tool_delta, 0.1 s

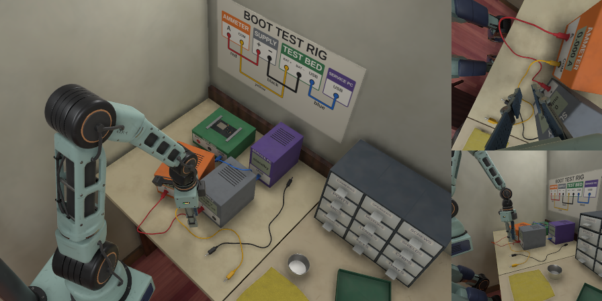R -90 1073 639, 6 100 0, -4 0 100, 28. Base. Camera 1902, 1 76 64, 100 -1 0

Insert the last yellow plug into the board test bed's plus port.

R492490500501500519500
